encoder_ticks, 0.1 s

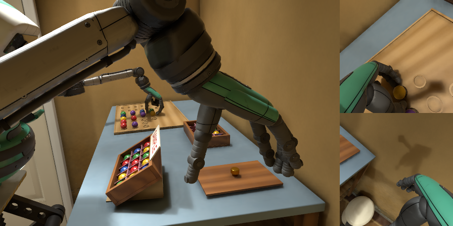R joints 114 82 -75 108 -97 81 -154, 520 -377 216, 0 0 -100, 100 0 0, 96, tips 15 -12 123, 21 106 124, 4 106 125, -13 107 122, -28 104 102. L joints 84 70 -62 55 88 -71 -20, 558 593 32, -21 0 -98, -98 4 21, 38, tips 15 -20 125, 24 -74 126, 6 -74 126, -10 -40 66, -21 -39 59. Torso joints 171. Base. Camera 379 -637 377, 21 94 -28, 97 -23 -5
3347,2980,1189,3273,949,2969,294,96,15,-12,123,21,106,124,4,106,125,-13,107,122,-28,104,102,2999,2849,1344,2677,3048,1237,1817,38,15,-20,125,24,-74,126,6,-74,126,-10,-40,66,-21,-39,59,171,0,0,2048

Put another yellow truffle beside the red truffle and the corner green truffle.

3347,2980,1189,3273,949,2969,294,96,15,-12,123,21,106,124,4,106,125,-13,107,122,-28,104,102,2999,2849,1344,2677,3048,1237,1816,36,15,-23,125,24,-71,126,6,-71,126,-10,-40,66,-22,-39,59,171,0,0,2048
